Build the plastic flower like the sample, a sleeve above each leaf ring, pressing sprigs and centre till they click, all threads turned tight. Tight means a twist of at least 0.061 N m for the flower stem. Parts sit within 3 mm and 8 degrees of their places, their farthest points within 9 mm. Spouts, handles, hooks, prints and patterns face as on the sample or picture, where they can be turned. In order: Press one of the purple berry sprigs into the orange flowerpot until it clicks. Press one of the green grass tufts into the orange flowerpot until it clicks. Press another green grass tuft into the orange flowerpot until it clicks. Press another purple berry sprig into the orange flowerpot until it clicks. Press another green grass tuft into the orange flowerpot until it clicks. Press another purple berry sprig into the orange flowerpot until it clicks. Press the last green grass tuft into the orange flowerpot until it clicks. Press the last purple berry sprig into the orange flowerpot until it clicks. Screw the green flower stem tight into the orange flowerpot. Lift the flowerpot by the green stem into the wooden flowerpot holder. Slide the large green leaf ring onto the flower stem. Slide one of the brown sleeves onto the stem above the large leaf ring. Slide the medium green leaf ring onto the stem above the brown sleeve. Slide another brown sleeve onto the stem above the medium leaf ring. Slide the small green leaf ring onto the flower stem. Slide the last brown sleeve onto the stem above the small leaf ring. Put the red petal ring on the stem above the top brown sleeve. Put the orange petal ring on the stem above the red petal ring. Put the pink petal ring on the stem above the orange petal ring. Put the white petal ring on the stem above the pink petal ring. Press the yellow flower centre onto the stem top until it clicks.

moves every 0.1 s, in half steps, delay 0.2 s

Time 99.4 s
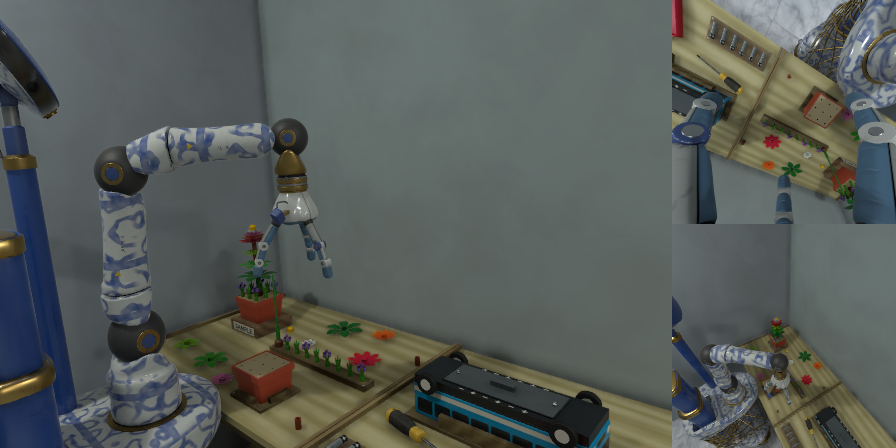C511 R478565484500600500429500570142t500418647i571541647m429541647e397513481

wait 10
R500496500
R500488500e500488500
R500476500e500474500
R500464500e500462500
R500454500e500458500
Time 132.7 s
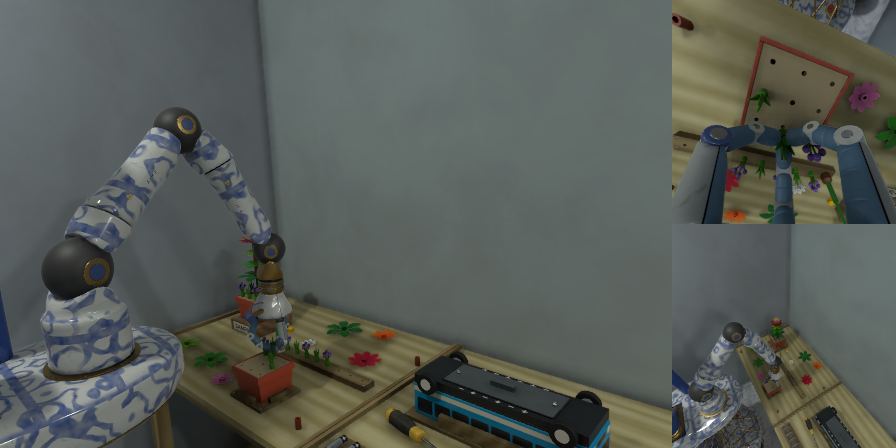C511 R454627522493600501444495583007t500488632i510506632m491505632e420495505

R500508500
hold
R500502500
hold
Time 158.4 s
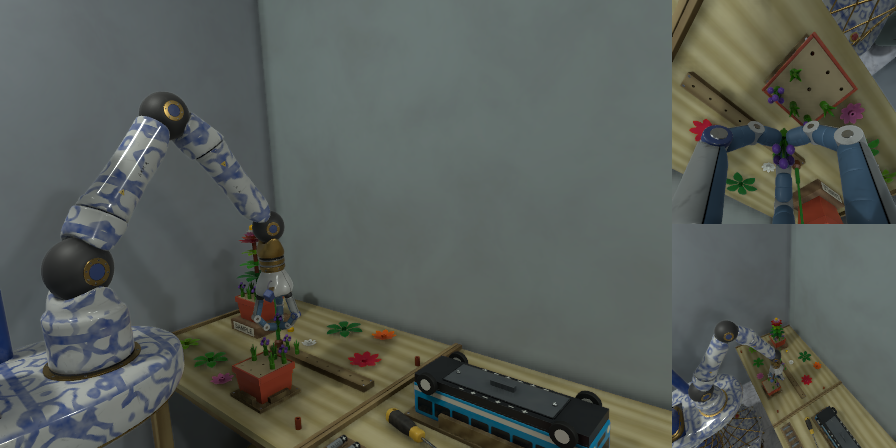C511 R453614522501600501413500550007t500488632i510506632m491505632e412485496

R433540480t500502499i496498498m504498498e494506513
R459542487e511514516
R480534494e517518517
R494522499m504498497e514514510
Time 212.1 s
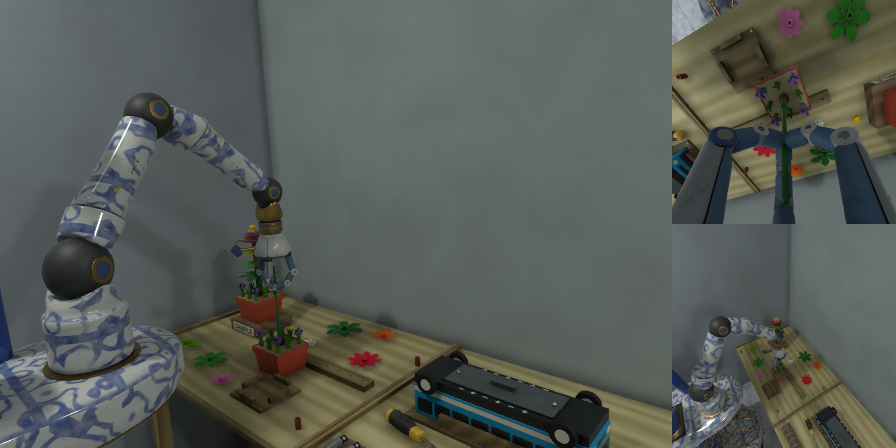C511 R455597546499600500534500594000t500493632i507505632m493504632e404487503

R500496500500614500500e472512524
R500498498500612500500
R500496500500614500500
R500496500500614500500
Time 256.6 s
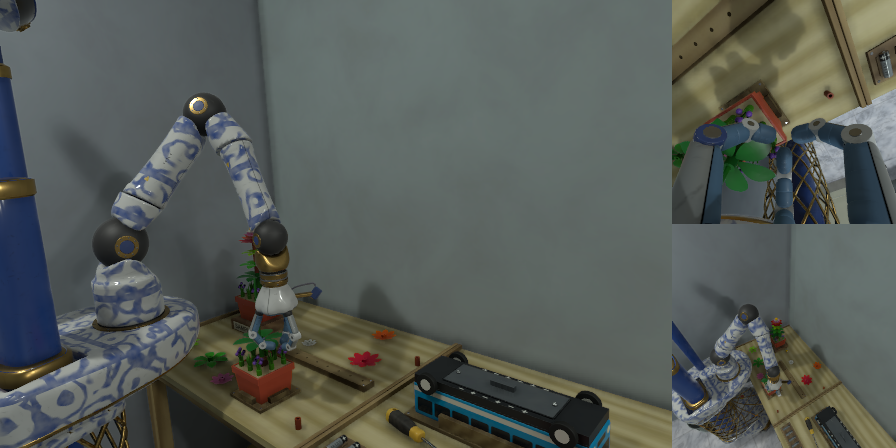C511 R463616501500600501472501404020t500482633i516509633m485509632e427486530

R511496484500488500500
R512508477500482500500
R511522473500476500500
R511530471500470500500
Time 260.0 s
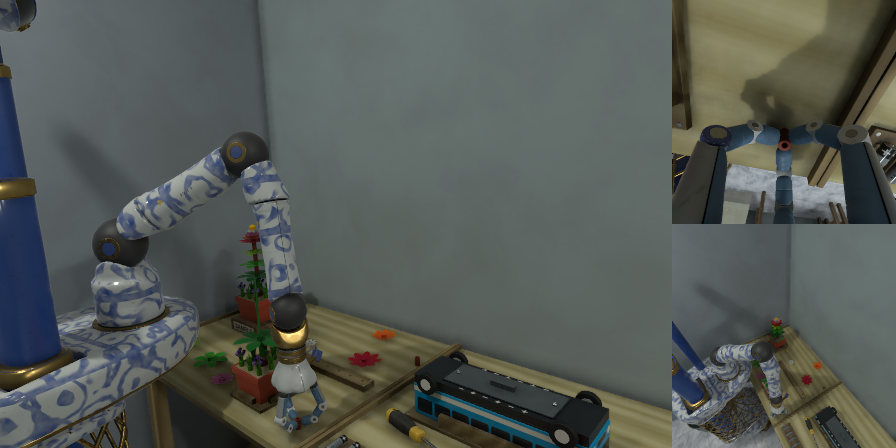C511 R472649480500600501550501414011t500487633i512507633m488507633e454509497

R500498500t500502497i495497496m504497496
R500490500t500505495i492496493m508495493
R500476502t500506496i491495493
R500456510m508496495
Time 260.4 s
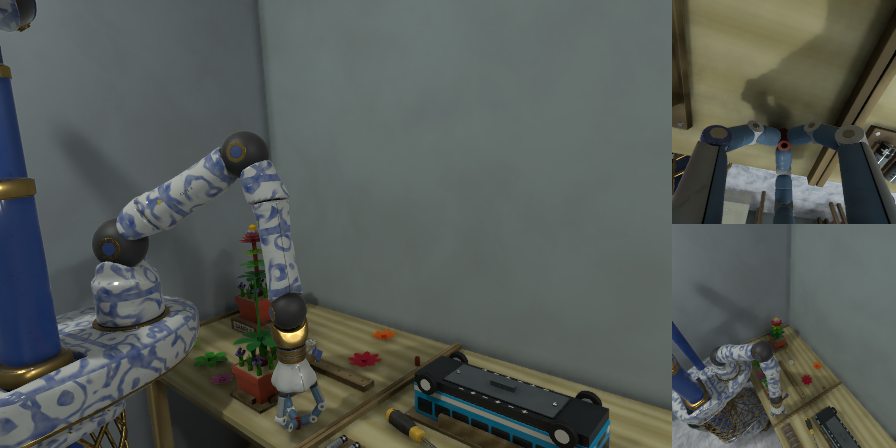C511 R472648480500600501550501414009t500488631i511506632m489506631e453509497

R502436520i492496495
R505418538
R507410548
R504406554
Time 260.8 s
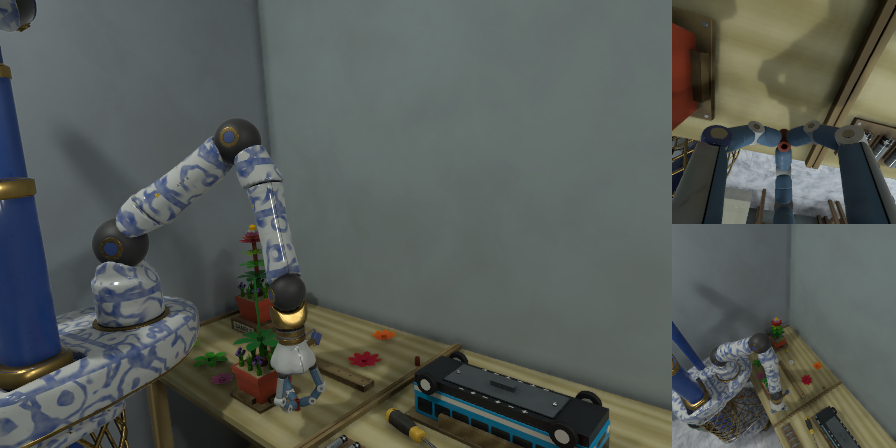C511 R472633486500600501551501414008t500488631i511506632m489506632e447499507

R503406557500500500500
R497404560
R490404557
R482404554
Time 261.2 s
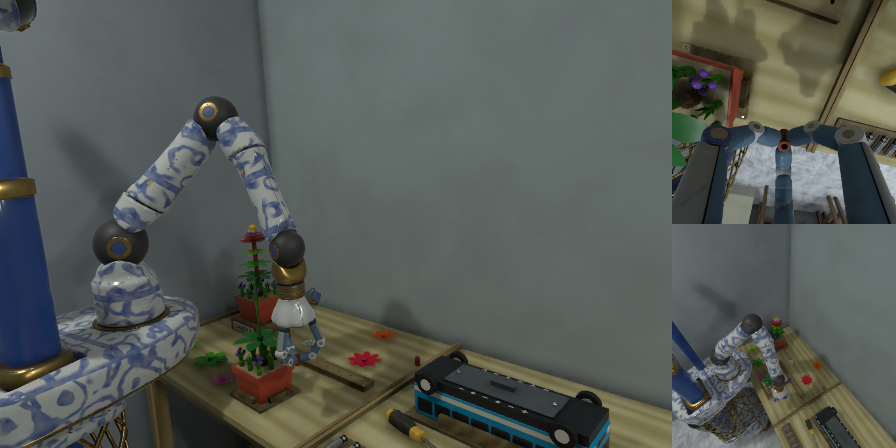C511 R472615496501600501551500414008t500488631i511506632m489506632e432486520

R475404552
R466406547
R457404543
R450408536500500502500
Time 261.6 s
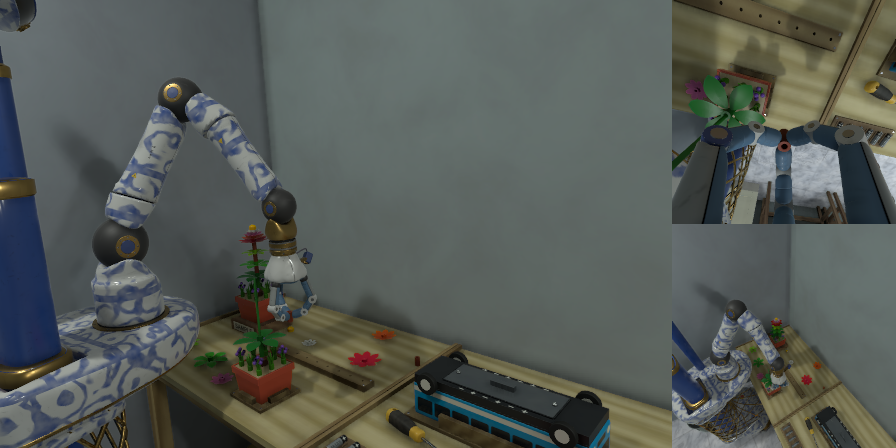C511 R467595507501600501551500414008t500488631i511506632m489506632e411475523

R443414531
R444424527
R449438520500500502500
R462458515
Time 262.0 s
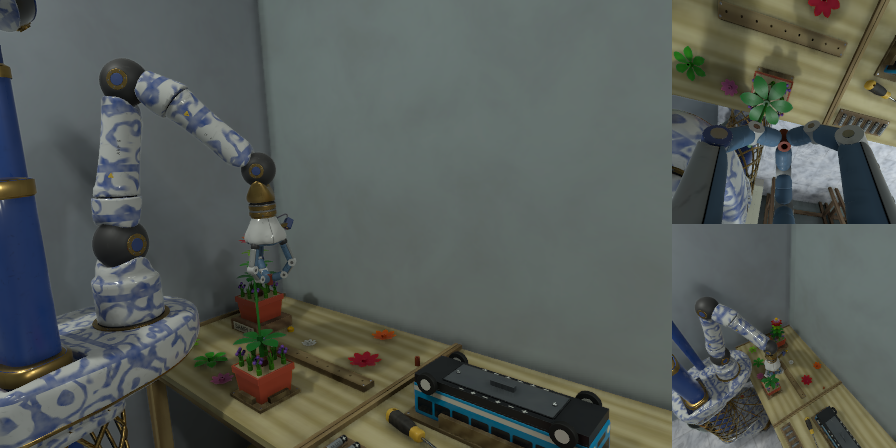C511 R455577513501600501551500414008t500488631i511506632m489506632e389468502

R473478509
R487492505
R494500501
hold
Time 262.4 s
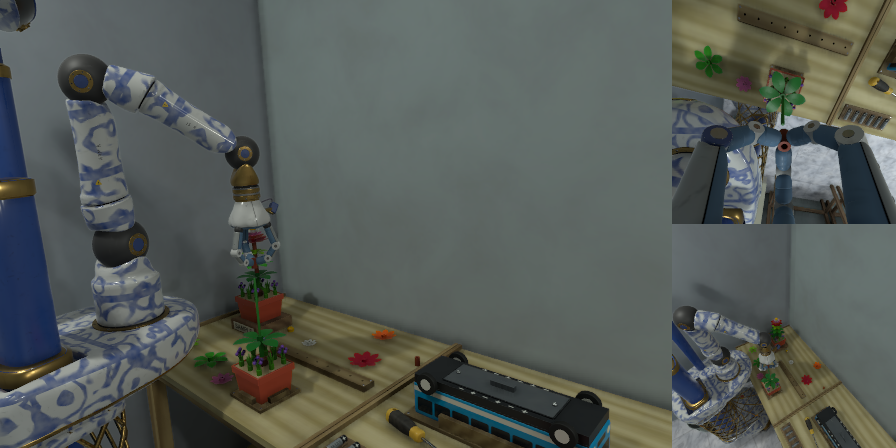C511 R449571515500600501551500414008t500488631i511506632m489506632e382469490

hold
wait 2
R500500498
hold
hold
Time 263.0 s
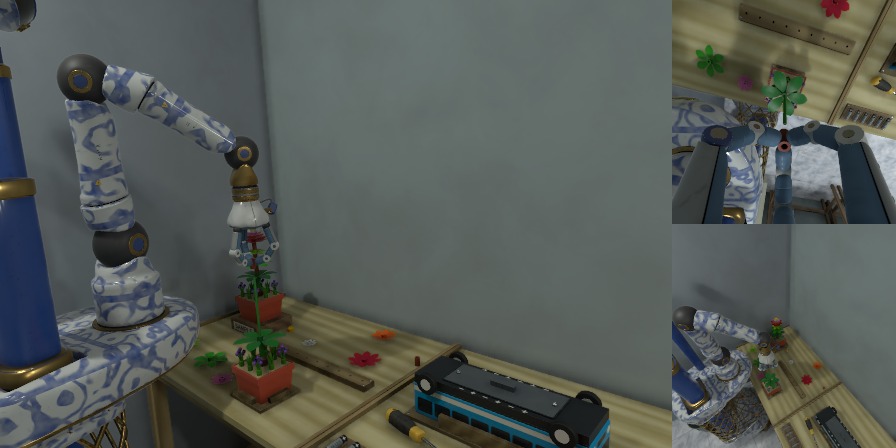C511 R449571515500600501551501414008t500488631i511506632m489506632e382469490

hold
R502508500498500498500
R502518500496502499500
R500524502
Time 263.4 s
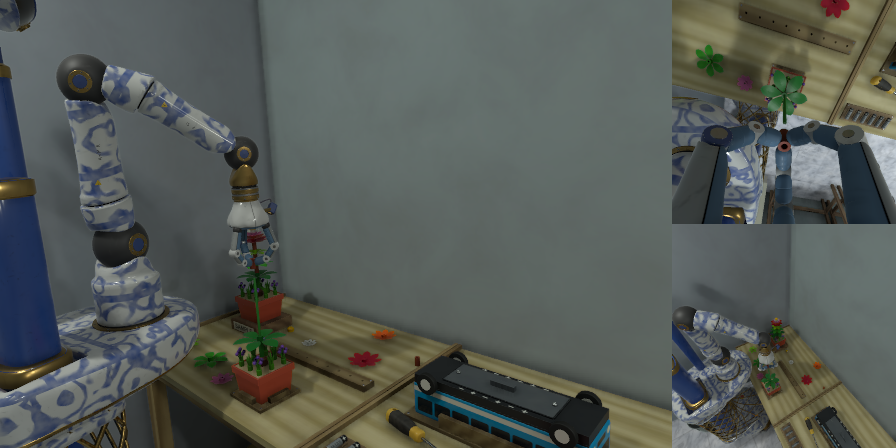C511 R449572515500600500551500414008t500488631i511506632m489506632e382469491

R500522502498500498500
R500516498
R500512498
R500510500
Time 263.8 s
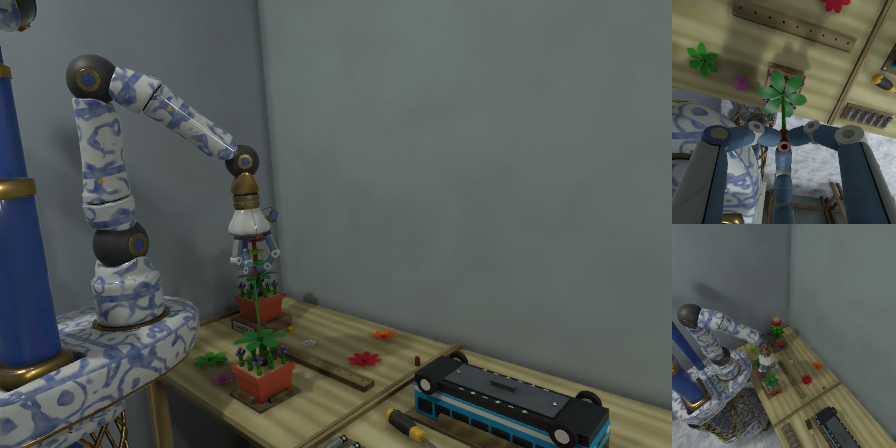C511 R449576515501600498550498414008t500488631i511506632m489506632e384468495

R500510500
hold
hold
hold
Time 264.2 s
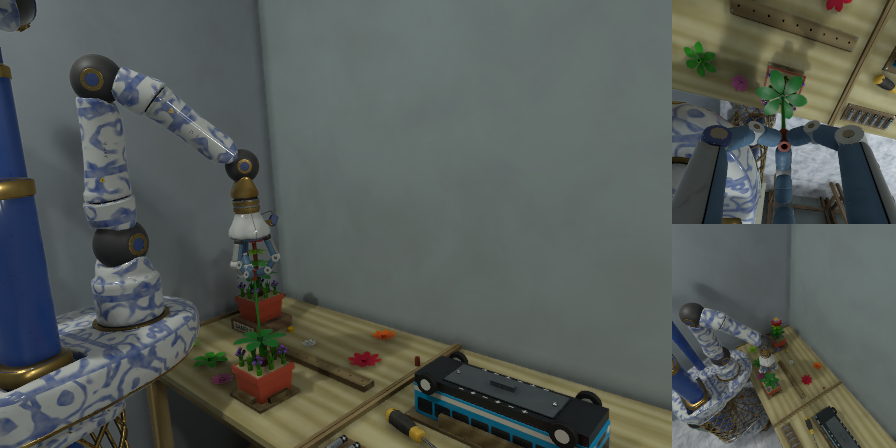C511 R449578515501600498550498414008t500488631i511506632m489506632e385468496

R500516500
R502534500
R502548502
R500554500
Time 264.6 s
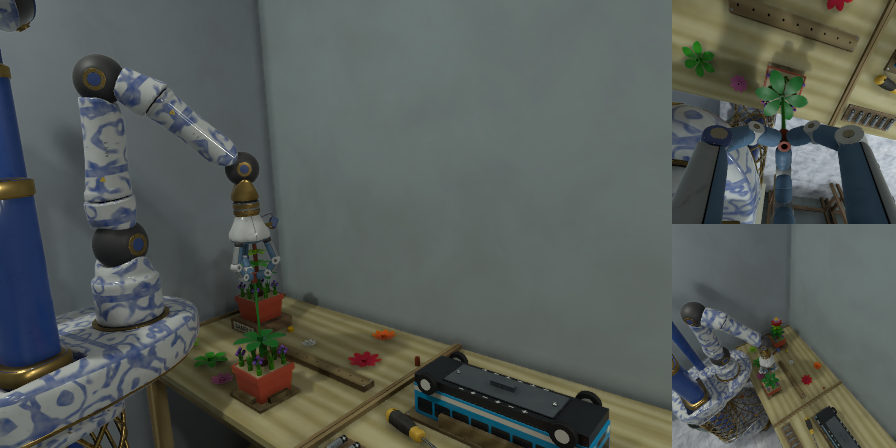C511 R449582515501600498550498414008t500488631i511506632m489506632e387468500

R500558500
R500556498
R500550498
R500540498t500503498i494496496m506498496
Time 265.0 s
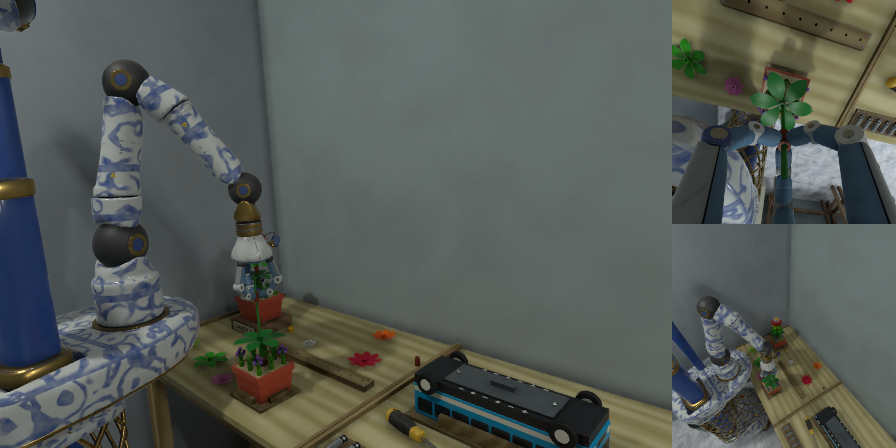C511 R449594515501600498550498414008t500488631i511506632m489506632e396470515

R500526498t500501500i498499499m502499499
R500514498t500499500i500501500m499500500
R500506500t500499500i501501500m499501500
Rt500498500i501501500m498501500
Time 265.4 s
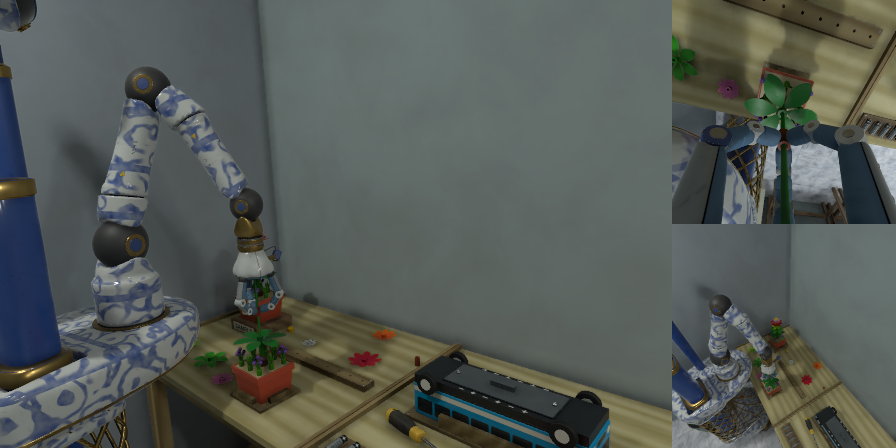C511 R449600515501600498550498414010t500487632i512506632m489506632e401472521

Rt500498500i502501500m498501500
Rt500495500i505503500m496503500
Rt500495500m496503500
hold
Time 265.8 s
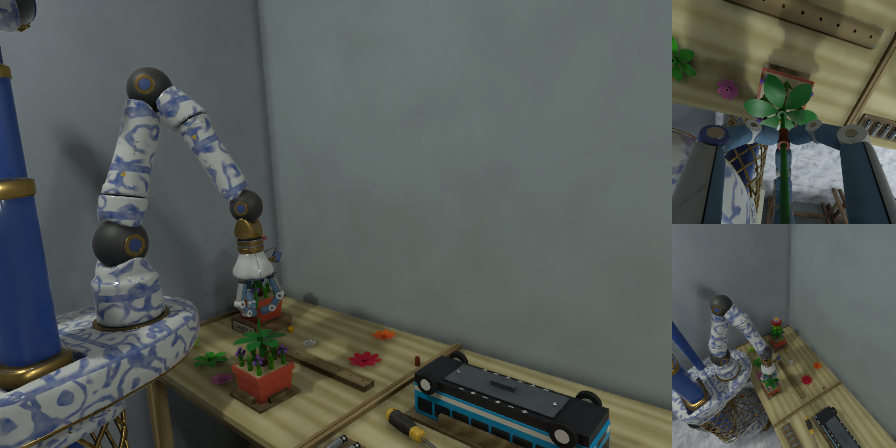C511 R449601515501600499550498414016t500484632i514507632m486507632e402472521

Rt500501501i500500501m500500501
R500492500t500503500i498499499m502499500
R500482500t500505498i494497497m505497497
R500466500t500501499i498499499m502499499
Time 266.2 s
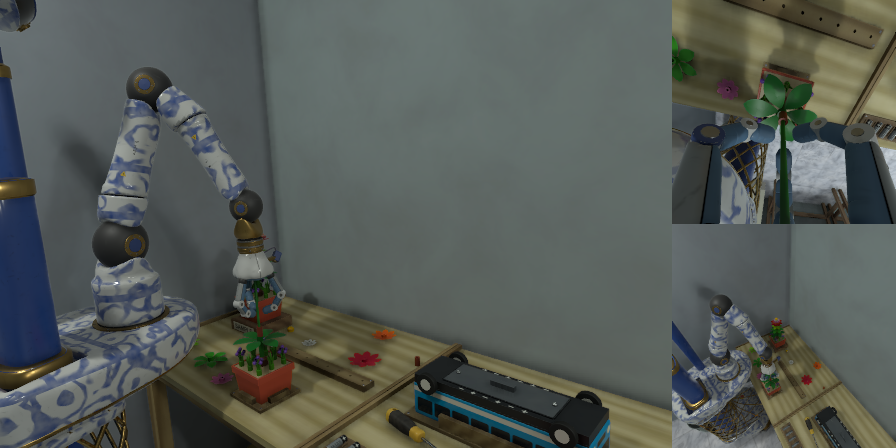C511 R449600515501600499550498414020t500482633i516509633m484509632e401472520

R500448502t500499501i500500501m500500501
R498436502
R498428500i501501501
R498428500500500502500
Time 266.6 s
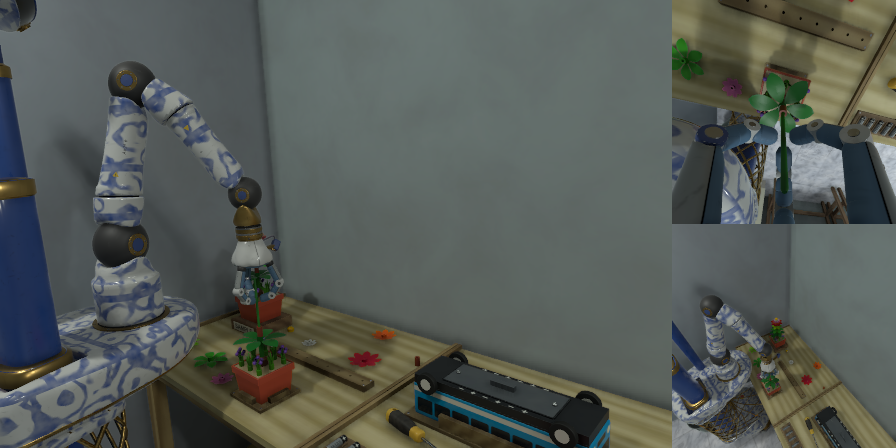C511 R449590515501600499550498414017t500483633i514508632m486508632e392468509

R500434502
R499452514500494500500
R496472533500484500500
R494496552500476502500
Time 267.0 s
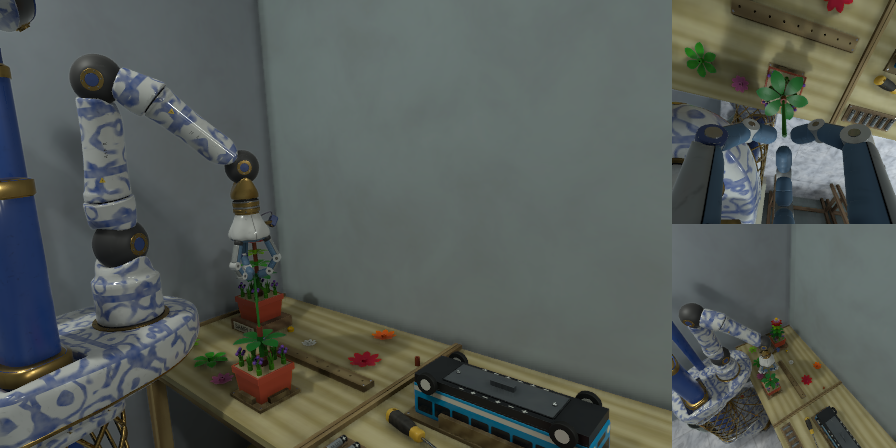C511 R449576516501600499552498414018t500483633i515508632m486508633e385468493

R494518566498472502500
R491536573500468500500
R488546576502464500500
R481552573502462500500
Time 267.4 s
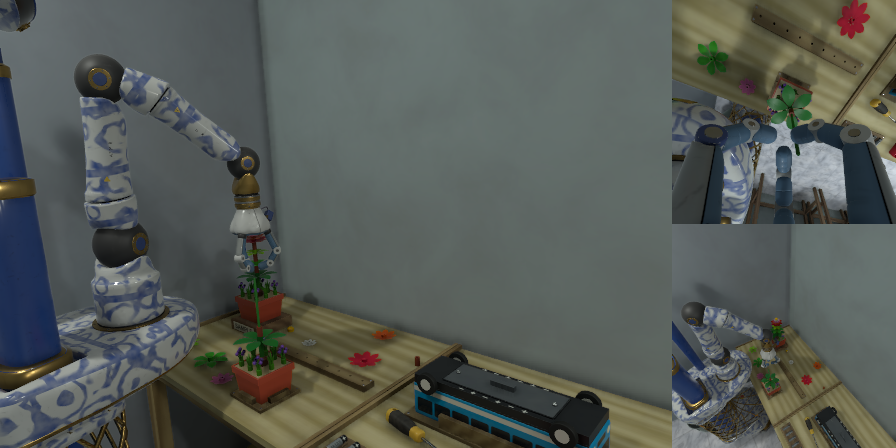C511 R447581531501600498570498429018t500483633i515508632m486508633e388468502

R479558571500462502500
R472562566502460502500
R467566561502460500500
R459568554502462500500
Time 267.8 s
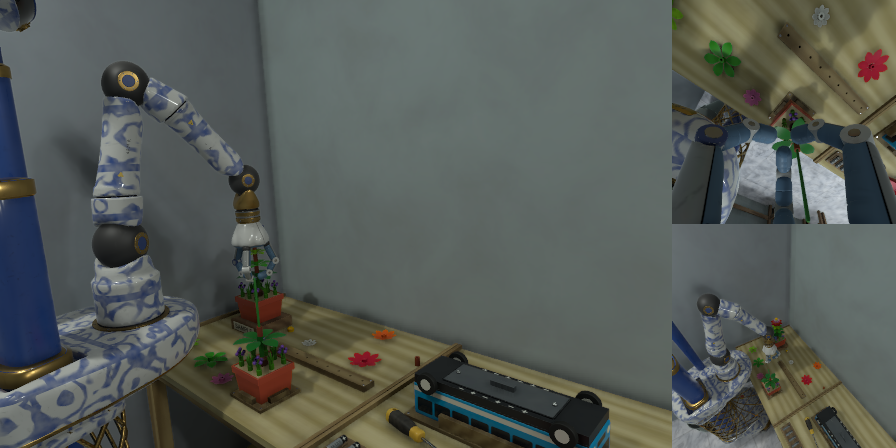C511 R442591544500600498586499449018t500483633i515508632m486508633e392470520

R454570549502462500500
R447572543502462502500
R440572538502462502500
R435574533502462502500
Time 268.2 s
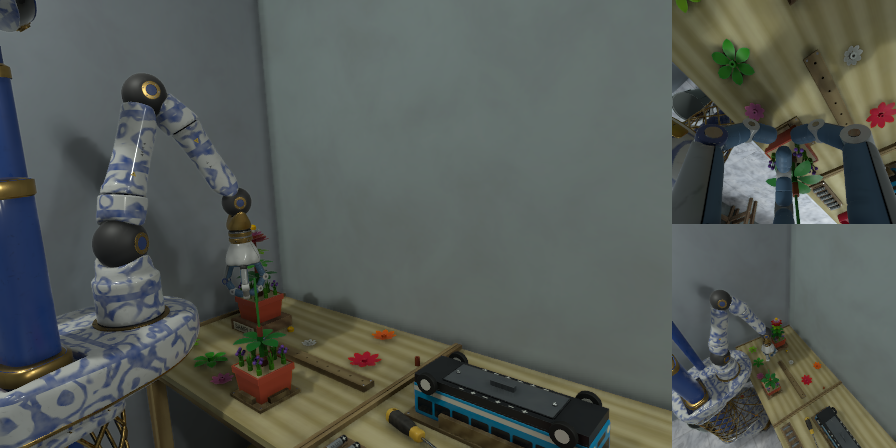C511 R432606555501600498597499475018t500483633i515508632m486508633e395475535

R430576527502462502500
R427576522502462502500
R426576518502464502500
R430574515502468502500
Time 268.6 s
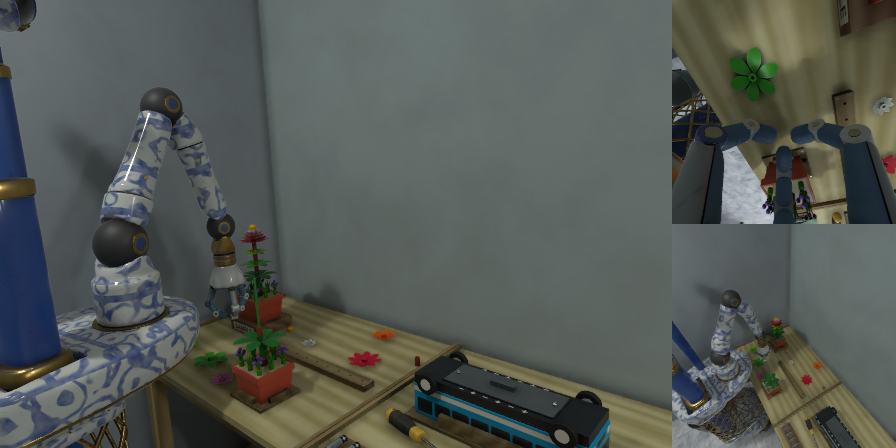C511 R418623561500600499600500502018t500483633i515508632m486508633e400482547

R437566512502472502500
R450556507502478502500
R471542506502486500500
R484526503500492500500
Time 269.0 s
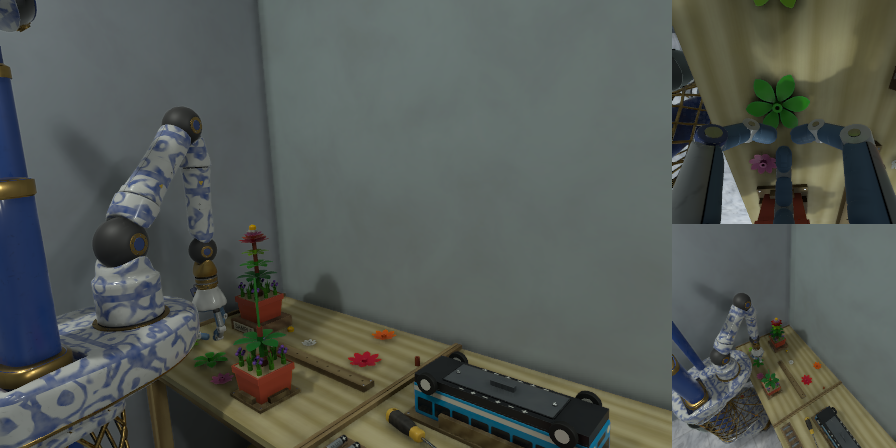C511 R405637564500600499597500523018t500483633i515508632m486508633e407493559

R494514501
hold
hold
R500500500
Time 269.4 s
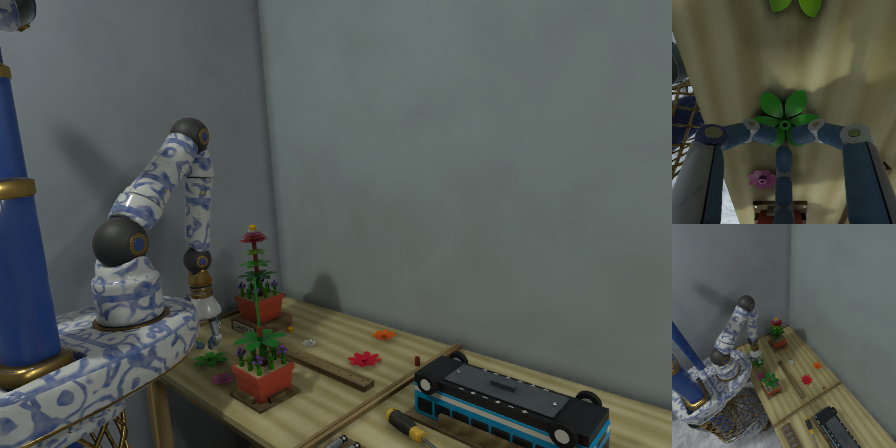C511 R403641564500600499596500526018t500483633i515508632m486508633e408497563

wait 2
R500502500
R500512498502500502500
R502526498
R502534498
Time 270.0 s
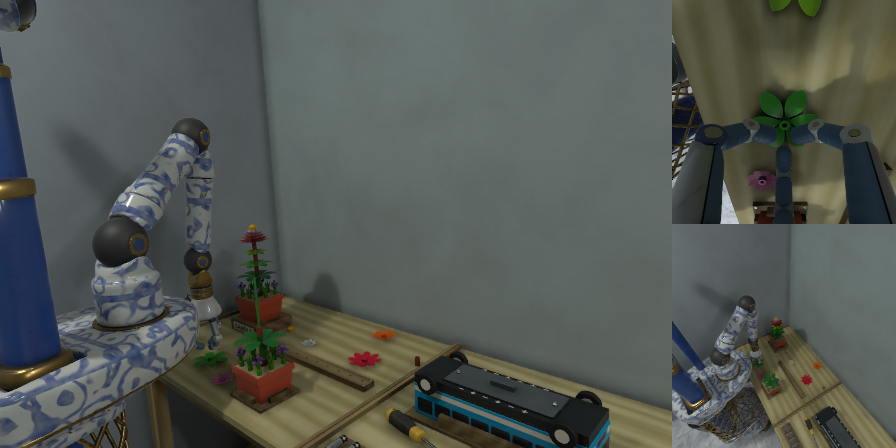C511 R402642564500600500596500526018t500483633i515508632m486508633e410499563

R500536500
R500528500
R502516500t500503500i498499500m502499500
R500506500t500506500i496498500m504498500
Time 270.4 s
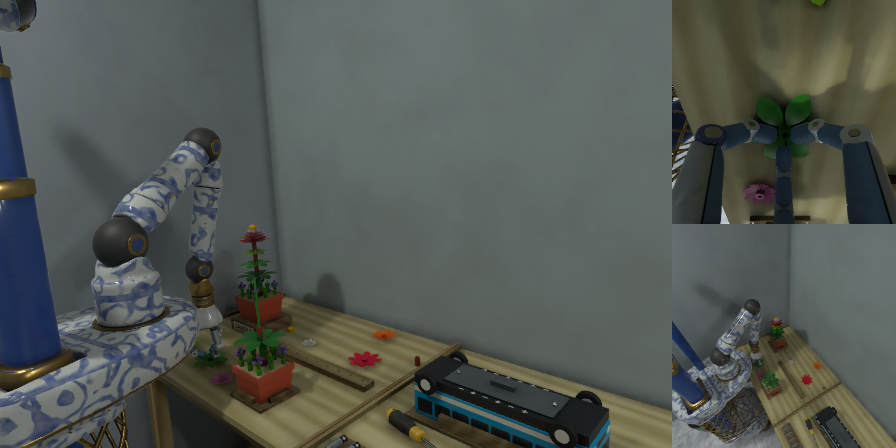C511 R403649564499600500596501526018t500483633i515508632m486508633e416506566

R500504498m504498500
Rt500505500i496498500m504498500
Rt500501498i497498498m503498498
Rt500505496i492495494m507495494
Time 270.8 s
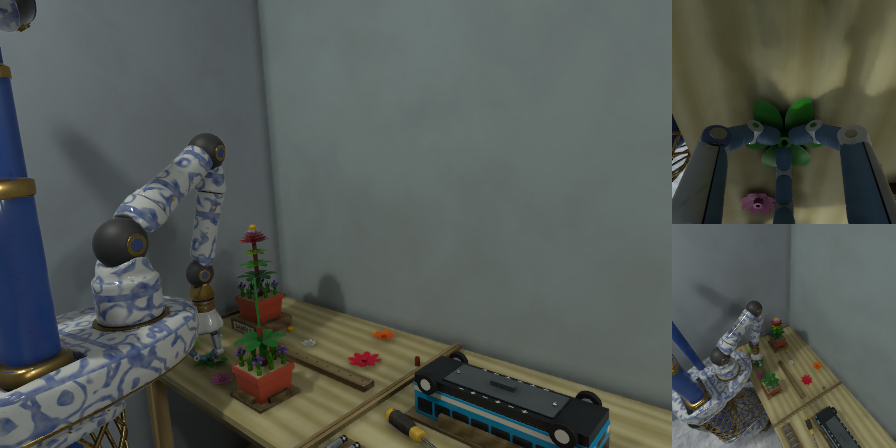C511 R403650564499600501596501526011t500488633i512507633m489507633e417507567

Rt500509493i487492489m512493489
R500498500t500510493i487492489m513493489
R500488500
R502476500
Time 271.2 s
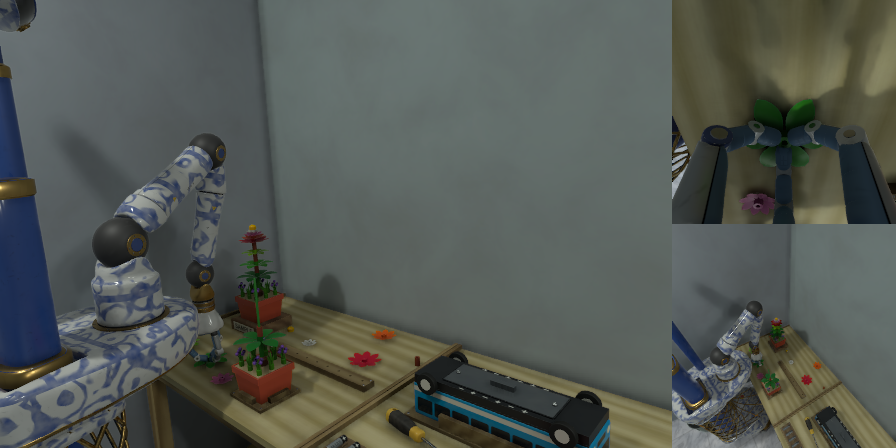C511 R403651564499600501596501526009t500488632i511507632m489506632e417508567

R510456500500498500500
R525440501
R543426502500496500500
R560420503500492500500
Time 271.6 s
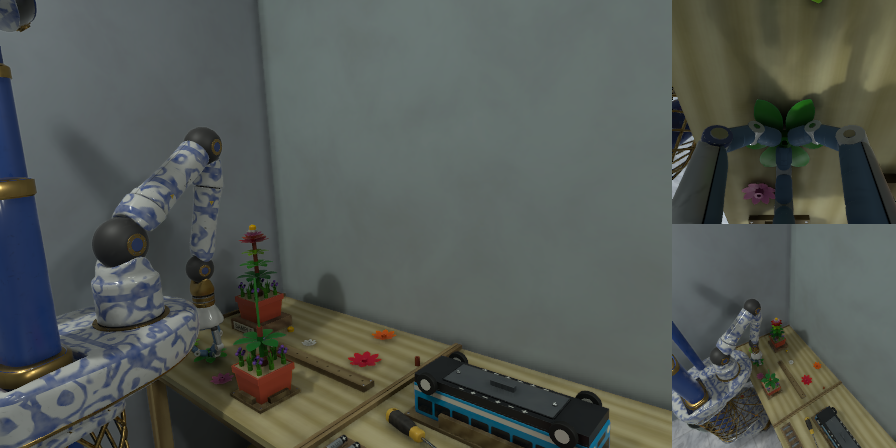C511 R405642564499600501596501527009t500488632i511507632m489506632e413498561

R567420502500490500500
R573420498498490500500
R577420496498490500500
R578420493500490500500
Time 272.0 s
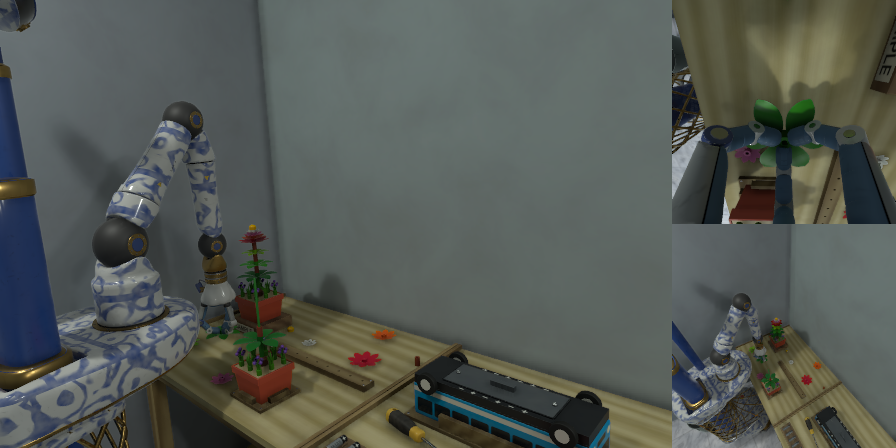C511 R419625564499600501594501533009t500488632i511507632m489506632e405484547

R577422488500488500500
R576422480498488500500
R570420473498486498500
R564420463500486498500
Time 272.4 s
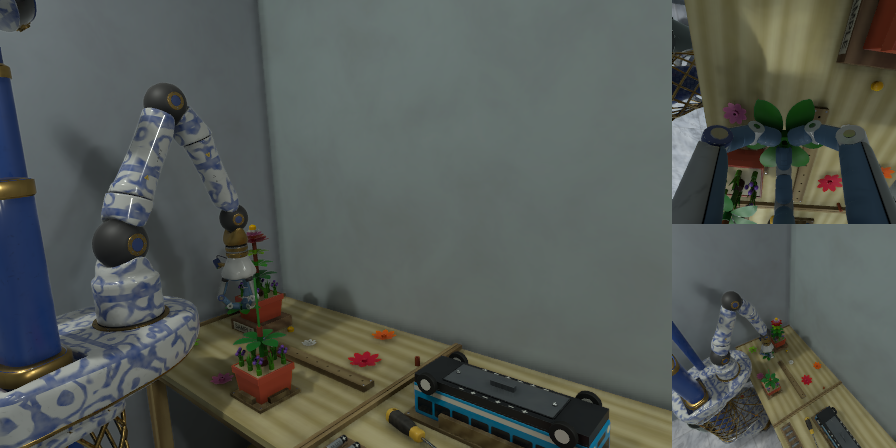C511 R433610562498600501592501540009t500488632i511507632m489506632e402476534

R556418451500486500500
R545420439498486500500
R533426429498486498500
R522430421498486498500
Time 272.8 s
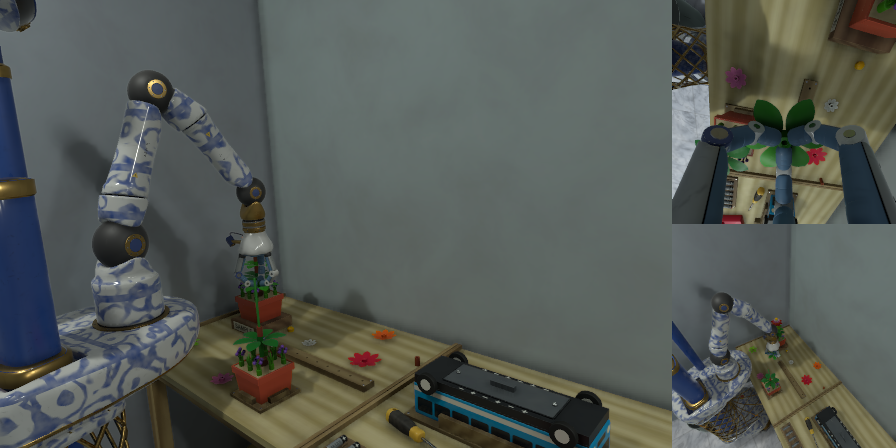C511 R446592553498600501587501549009t500488632i511507632m489506632e398471521

R512436412498486500500
R503444410498486500500
R497454409498486500500
R493464410498488500500
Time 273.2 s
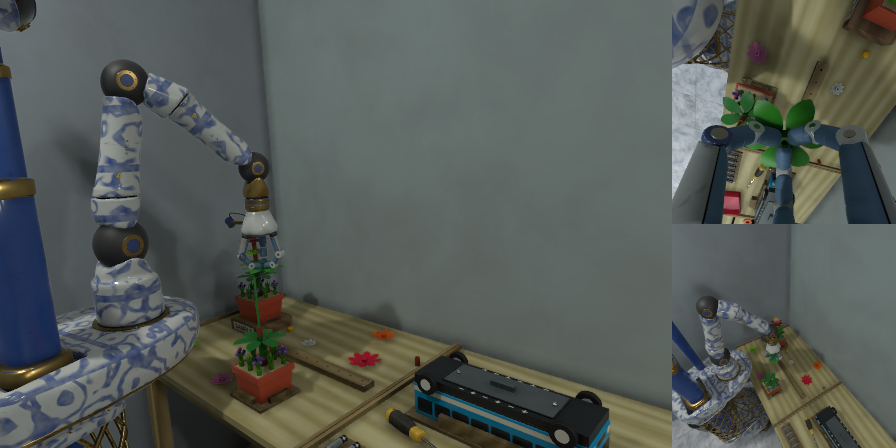C511 R450578536499600501581500558009t500488632i511507632m489506632e389468507

R493482422498490500500
R494500438498492500500
R497514460
R499520482498498500500
